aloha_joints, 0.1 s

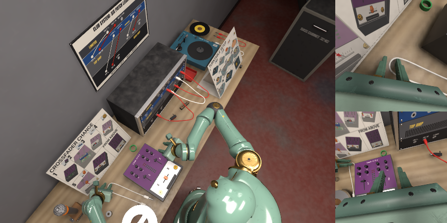R joints 83 42 -77 138 90 -125 132, 445 -145 215, 65 0 -76, -1 -100 -1, 36. L joints 63 30 -62 59 107 -68 -33, 628 171 20, 25 -54 -80, -92 -40 -1, 24. Torso joints 353. Base. Camera 238 131 1298, 25 -39 -89, -84 -54 0
[1.106, 0.522, -1.077, 1.034, 1.870, -1.193, -0.582, 0.22, 1.453, 0.738, -1.337, 2.417, 1.566, -2.187, 2.301, 0.33, 0.353, 0.000, 0.000, 0.000]

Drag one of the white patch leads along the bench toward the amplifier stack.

[1.101, 0.518, -1.075, 1.024, 1.869, -1.188, -0.593, 0.22, 1.453, 0.738, -1.337, 2.417, 1.566, -2.187, 2.302, 0.33, 0.353, 0.000, 0.000, 0.000]
